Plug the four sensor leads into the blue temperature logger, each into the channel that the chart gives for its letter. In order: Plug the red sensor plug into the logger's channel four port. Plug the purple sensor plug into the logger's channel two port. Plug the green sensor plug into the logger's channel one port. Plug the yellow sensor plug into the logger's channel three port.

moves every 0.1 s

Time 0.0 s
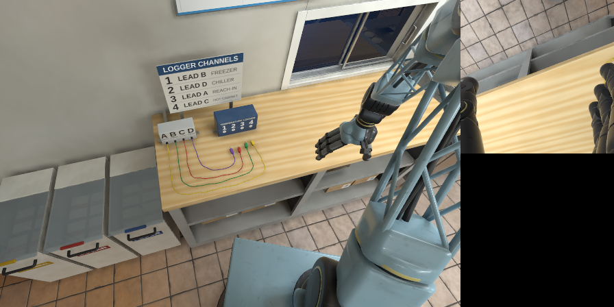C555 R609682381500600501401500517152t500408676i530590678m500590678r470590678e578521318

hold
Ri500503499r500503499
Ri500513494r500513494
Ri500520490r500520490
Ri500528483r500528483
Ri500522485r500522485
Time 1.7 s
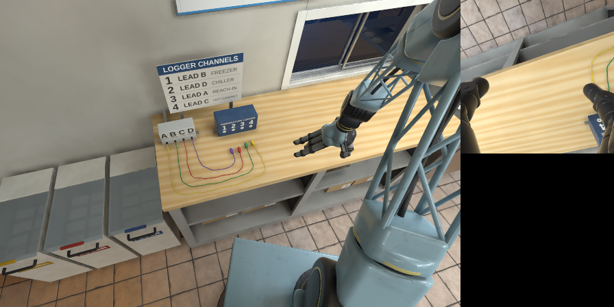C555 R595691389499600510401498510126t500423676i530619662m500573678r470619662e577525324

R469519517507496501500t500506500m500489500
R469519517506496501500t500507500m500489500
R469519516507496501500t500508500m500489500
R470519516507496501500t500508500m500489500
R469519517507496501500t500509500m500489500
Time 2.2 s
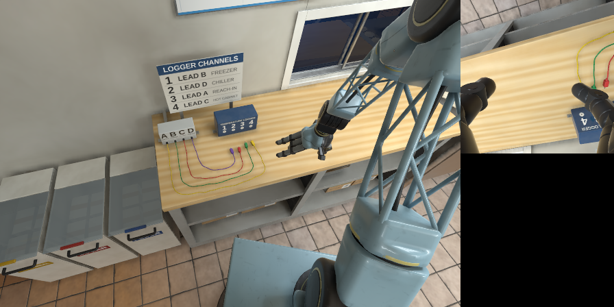C555 R579701398496598520400496503101t500432676i530619662m500556678r470619662e576530332

R470519517506496501500t500509500m500488500
R469520517506496501500t500509500m500488500
R470520517507496501500t500509500m500488500
R469519517507496501500t500509500m500488500
R470519516507496501500t500509500m500488500
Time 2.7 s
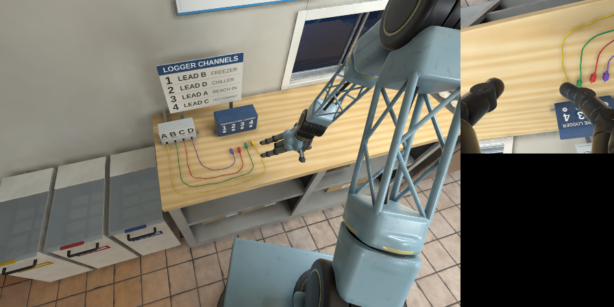C555 R563711407494595530400495496072t500444676i530619662m500539678r470619662e574539342

R469519516507496501500t500509500m500488500
R469520516507496501500t500510500m500490500
R470519517506496501500t500512500m500496500e498522519
R470520517506496501500t500512500m500497500e498524519
R470520517507496501500t500512500
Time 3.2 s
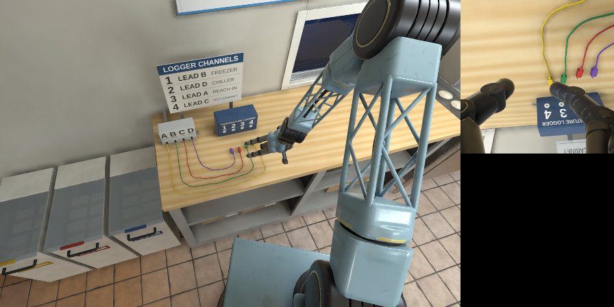C555 R548721416490591539401494488045t500459676i530619662m500527678r470619662e571550352

R469520516507496501500t500512500
R469519517507496501500t500503499m500495499
R470519517506496501500t500511497i500502498m500482494r500502498
R471520517506496501500t500502500i500505495m500501501r500505495
R470520516507496501500t500504501i500506495m500505502r500506495
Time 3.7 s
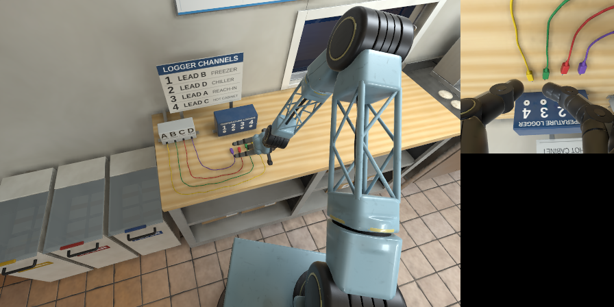C555 R532731425486587548402494481022t500471675i530618663m500516675r470618663e565562362

R469520516507496501500t500501501i500505496m500510503r500505496e492528517
R470519516507496501500i500505496r500505496
R470519517506496501500i500503497r500503497
R473518515506496501500
R477515513505497501500
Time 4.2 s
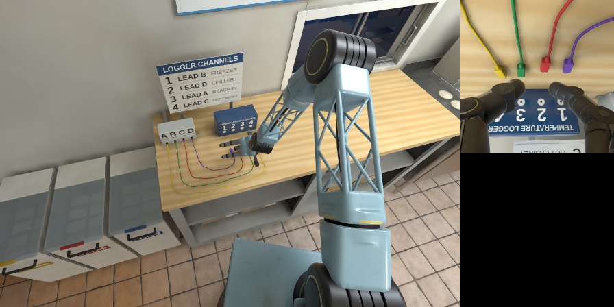C555 R516741434481581556404495474031t500471676i530622659m500526678r470622659e559577369

R485510508504498501500i500504496r500504496
hold
hold
hold
R500501500i500503497r500503497
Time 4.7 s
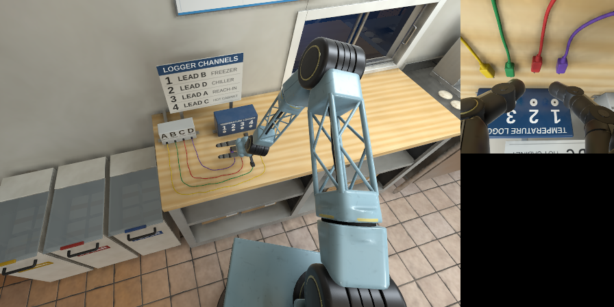C555 R512744436479579558404496472031t500471676i530622660m500526678r470622660e558581371

R499507503500499500500t500501500m500498500
R499513505500497500500t500505499i500501499m500492498r500501499
R499518505500497500500t500501500i500503497m500498500r500503497e507519506
R500519504500498500500t500501500i500505496m500501500r500505496e507520506
R500517502
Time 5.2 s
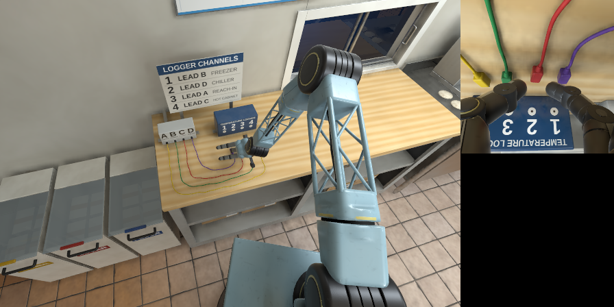C555 R512750438478579557405496469026t500474676i530621660m500523678r470621660e559587373

R499513501
R500508500i500501499r500501499
R500503500
hold
Rm500501501
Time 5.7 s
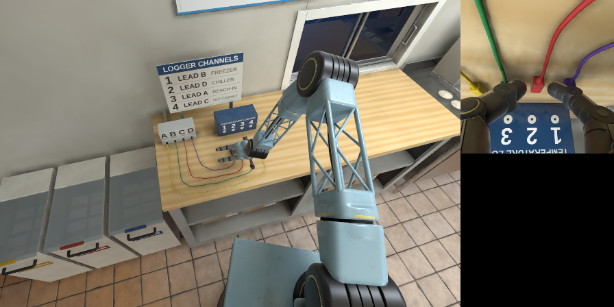C555 R512754439477579557405496468027t500474676i530625657m500524678r470625657e559591375

hold
hold
Rt500504500m500496500
Rm500494500
Rt500504500
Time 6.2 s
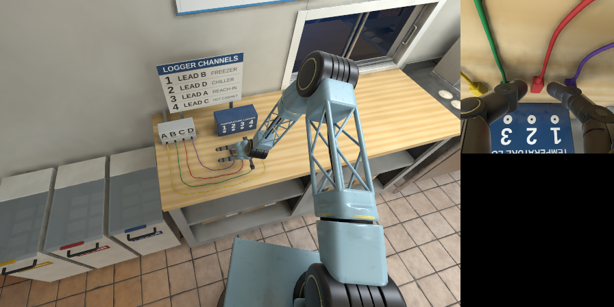C555 R512754439477579557405496468023t500476676i530625657m500522678r470625657e559591375

Rt500504500m500494500
Rt500504501m500494500
Rt500504501m500494500
Rt500505500m500494500
Rt500508497i500498502m500487495r500498502
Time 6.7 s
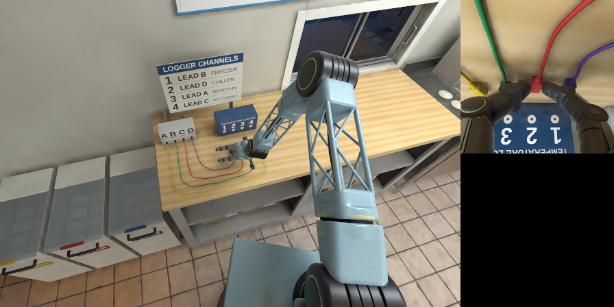C555 R512754439477579558405496468013t500480677i530625657m500516679r470625657e559591375

Rt500517492i500494505m500473486r500494505
R500501500t500518491i500493506m500471484r500493506
Rt500512495i500493506m500481491r500493506
Ri500492506r500492506
Ri500492506m500482492r500492506
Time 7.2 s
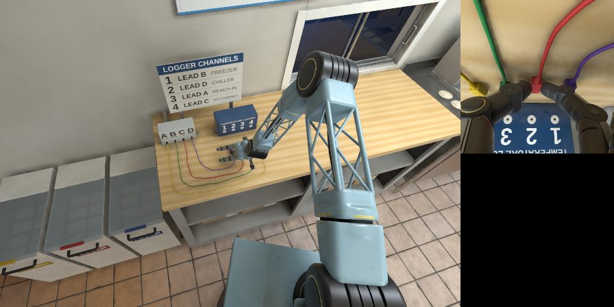C555 R512754439477579557405496468010t500481676i530617664m500514678r470617664e559591375

Ri500492506r500492506
Ri500492505r500492505
Rt500513495m500480491
Rt500516493i500496502m500476488r500497502
Rt500519492i500494504m500472485r500496502
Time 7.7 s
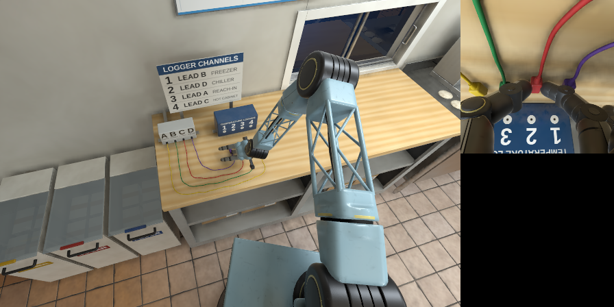C555 R512754438477579557405495468010t500481676i530608669m500514678r470606671e560591375

R501493502t500521490i500492504m500468482r500495503
R503483504t500524489i500493504m500465480r500497502
R507473509500499499500t500524488r500497501
R511467513t500518492i500494503m500472486r500497501
R519472521500498500500t500513495i500493503m500480491e523482492
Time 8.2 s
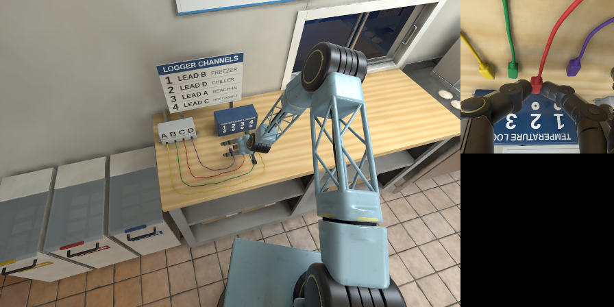C555 R514744442477579557405496468009t500481675i530601674m500514678r470600674e561583372

R527483528500496500500t500511496m500482492r500495502
R534493534500495500500t500514495m500478490
R535498536500495501500t500517493i500498501m500474487
R529504535500496501500t500520491i500499500m500470484r500498501
R522510532500497500500t500522489m500466481
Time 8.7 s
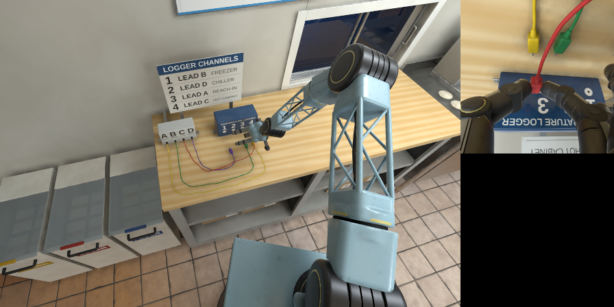C555 R529741458473579555408496461010t500481675i530594677m500514678r470595676e579586371

R512513527t500525487m500463478
R504512520r500499500
R501508511t500524488
Rm500462478
Rt500519492i500498501m500469484r500498501
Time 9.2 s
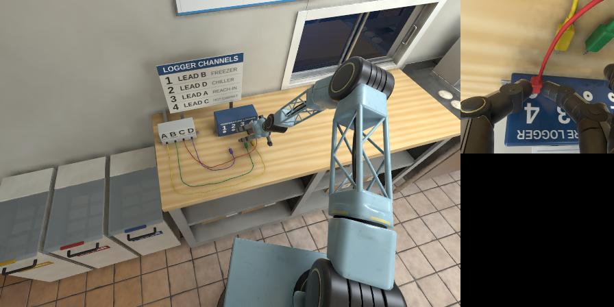C555 R532746467472579555409496460009t500482675i530594676m500514678r470594677e582595372

Rt500513494i500495502m500477489r500495502
R499500500t500510496i500497501m500482492r500497501
R498501503500501500500i500500501r500501500
R497502506500503500500i500503499
R497502508500504500500
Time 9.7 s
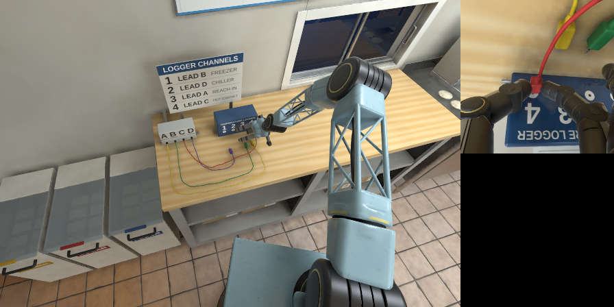C555 R532746468473579555408496461010t500481675i530592677m500514678r470593677e580595373

R497501508
R499500508i500501499r500501499
R499499507
R498499506t500514494i500501500m500478490
R498500504500500500500t500517493i500501500m500474487
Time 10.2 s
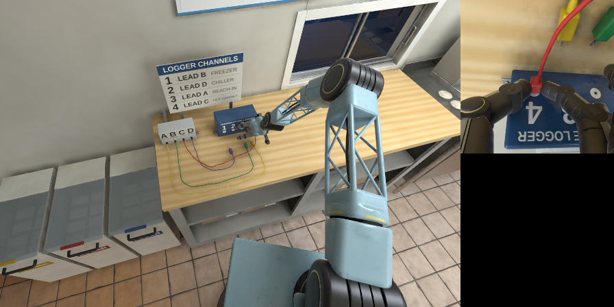C554 R531746471474579556407496463010t500481675i530594676m500514678r470594676e577596374

Rt500520491m500470484r500501500
Rt500522490m500466482
Rt500525488m500463479
R500500502503500501500t500526487m500462477
R500501504507499503500
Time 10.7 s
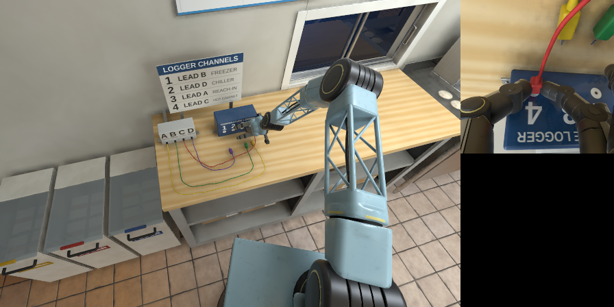C555 R531746472474578556407496463009t500482675i530595676m500514677r470595676e578597374

R499502505510499504500t500525488e532521497
R499502506512499505500e536526496
R498501507510499504500
R497500509506499503500
R496500511
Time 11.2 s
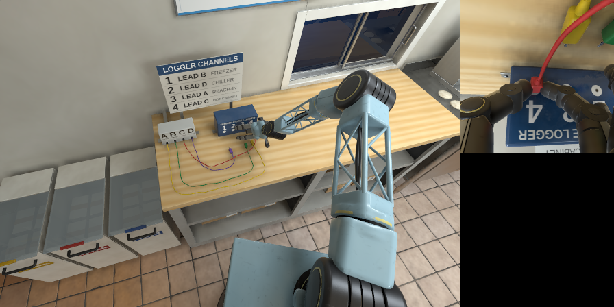C554 R531747473469568566408496462009t500482674i530595676m500514677r470595676e590605373

R496500512
R497500510
hold
R497500507
R498500504
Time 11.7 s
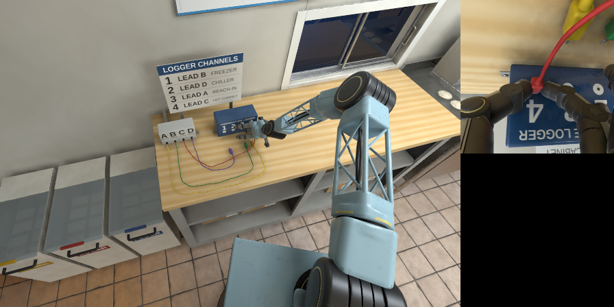C554 R530747474469568566408495461009t500482674i530595676m500514677r470595676e590606373

R499499501
R500499499
R500499498
hold
Rt500523490m500465481r500499500
Rt500525488m500461477
hold
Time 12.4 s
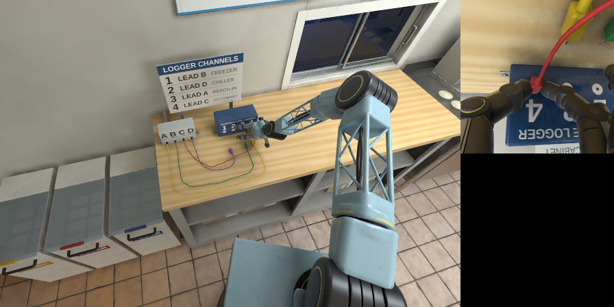C555 R531747472469568567408495461009t500482675i530595676m500514677r470594677e591605372

Rt500513495m500479491
Rt500501500m500499500r500501500
R500499500t500499500m500501500
hold
Rt500499499m500500499
Rm500500499
Rt500495500i500502499m500504500r500502499
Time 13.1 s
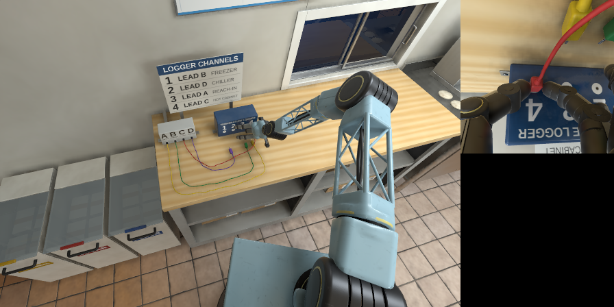C555 R531747472469567567408495461014t500479675i530595676m500517678r470595676e591605372

Rt500491501i500515492m500510500r500515492
Rt500491501i500517491r500522487
Rt500495501i500519488m500506501r500522486
Rt500499501i500516489r500515489
Ri500513490r500509492
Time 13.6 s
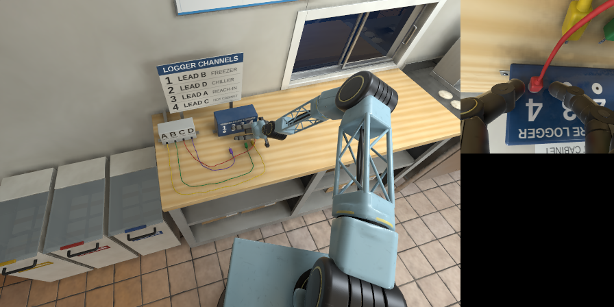C555 R531747473468567567408495461032t500471676i530616664m500526678r470619662e591605372

Rt500501500r500505495
Ri500503497r500504497
Ri500504496
hold
hold
R500490495
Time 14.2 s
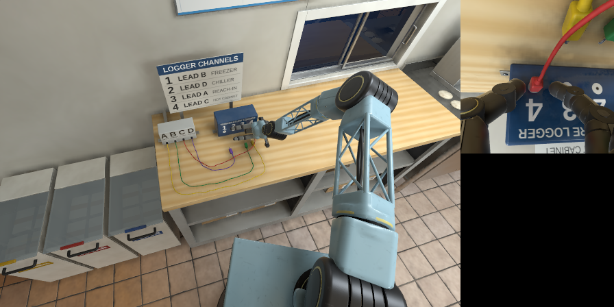C555 R531747473468567567408495461031t500472676i530621660m500526678r470625657e591605372

R499480489
R491476478498498499500
R480483468496496498500
R469491463495495497500e475471499
R464498461494495497500e469476501
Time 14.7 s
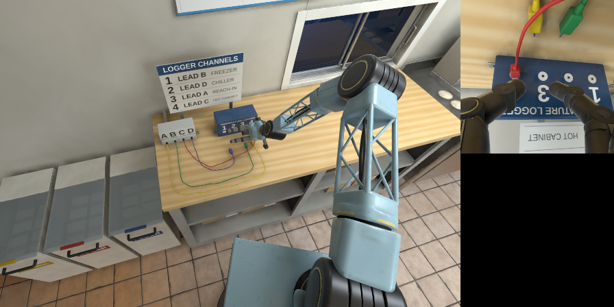C554 R524738460467571563410496458031t500472676i530621660m500526678r470625657e586591370

R463501460494495497500e466478501
R463501460494495497500e464480501
R464503461494495497500e464484501
R467505465495496497500e466488501
R474509472e473496502
